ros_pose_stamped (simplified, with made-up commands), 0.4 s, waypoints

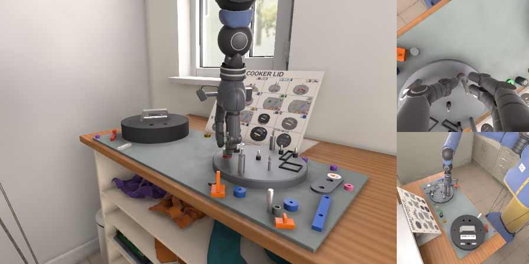R 711 -181 68, 7 17 -98, 35 92 19, 21, tips 0 -21 175, 15 21 178, -15 24 179. Base. Camera 361 -702 278, 43 86 -27, 89 -45 -1
pose: {position: {x: 0.7113, y: -0.1809, z: 0.0680}, orientation: {x: 0.178, y: 0.979, z: 0.092, w: 0.021}}
gripper: {position: 0.0209}
thumb: {thumb_x: 0.0000, thumb_y: -0.0212, thumb_z: 0.1751}
index: {index_x: 0.0152, index_y: 0.0207, index_z: 0.1778}
middle: {middle_x: -0.0152, middle_y: 0.0237, middle_z: 0.1785}
base: {forward: 0.0000, left: 0.0000, turn_left: 0.000}

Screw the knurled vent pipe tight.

pose: {position: {x: 0.7141, y: -0.1792, z: 0.0683}, orientation: {x: -0.212, y: 0.976, z: 0.042, w: -0.005}}
gripper: {position: 0.0228}
thumb: {thumb_x: 0.0000, thumb_y: -0.0227, thumb_z: 0.1762}
index: {index_x: 0.0152, index_y: 0.0213, index_z: 0.1778}
middle: {middle_x: -0.0152, middle_y: 0.0232, middle_z: 0.1784}
base: {forward: -0.0001, left: -0.0001, turn_left: 0.000}
